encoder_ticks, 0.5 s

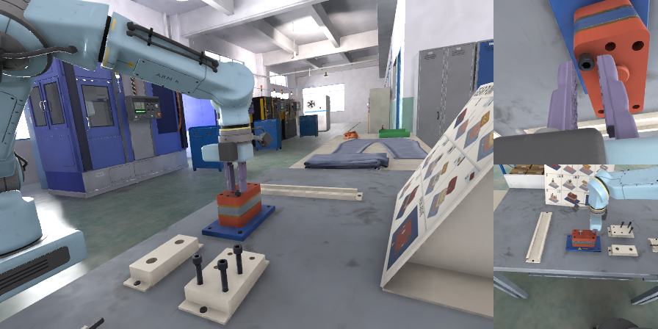R joints -78 -55 -117 87 -75 83 129, 279 -529 101, 0 0 -100, 6 100 0, 17. Torso joints 500. Camera -171 -785 237, 87 46 -18, 45 -89 -8
1157,1422,717,3034,1198,2992,3511,17,500

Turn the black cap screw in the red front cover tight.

1160,1405,753,3035,1157,3023,2875,17,500
